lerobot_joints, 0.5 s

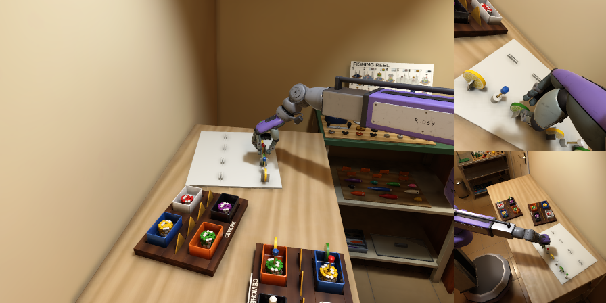R joints 35 85 112 29 -59 -53, 643 -301 70, 0 0 -100, 99 16 0, 15, tips 15 33 122, 24 63 123, 7 62 123, -8 31 78, -18 32 70. Torso joints 687. Base. Camera 536 736 599, 20 -86 -46, -97 -23 1
{"j1.pos": 34.5, "j2.pos": 84.6, "j3.pos": 111.9, "j4.pos": 29.0, "j5.pos": -59.5, "j6.pos": -53.3, "grip.pos": 16, "thumb_x.pos": 15.3, "thumb_y.pos": 32.9, "thumb_z.pos": 122.1, "index_x.pos": 23.7, "index_y.pos": 62.9, "index_z.pos": 122.9, "middle_x.pos": 6.6, "middle_y.pos": 62.3, "middle_z.pos": 122.7, "ring_x.pos": -8.3, "ring_y.pos": 31.1, "ring_z.pos": 77.8, "little_x.pos": -18.3, "little_y.pos": 32.1, "little_z.pos": 70.3, "t1.pos": 687.4, "forward.pos": 0.0, "left.pos": 0.0, "turn_left.pos": 0.0}

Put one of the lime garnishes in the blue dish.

{"j1.pos": 34.7, "j2.pos": 83.3, "j3.pos": 115.1, "j4.pos": 29.9, "j5.pos": -58.9, "j6.pos": -55.1, "grip.pos": 16, "thumb_x.pos": 15.2, "thumb_y.pos": 33.0, "thumb_z.pos": 122.1, "index_x.pos": 23.8, "index_y.pos": 63.0, "index_z.pos": 123.2, "middle_x.pos": 6.9, "middle_y.pos": 62.3, "middle_z.pos": 123.1, "ring_x.pos": -8.3, "ring_y.pos": 31.0, "ring_z.pos": 77.4, "little_x.pos": -17.6, "little_y.pos": 32.4, "little_z.pos": 70.6, "t1.pos": 687.4, "forward.pos": 0.0, "left.pos": 0.1, "turn_left.pos": 0.0}
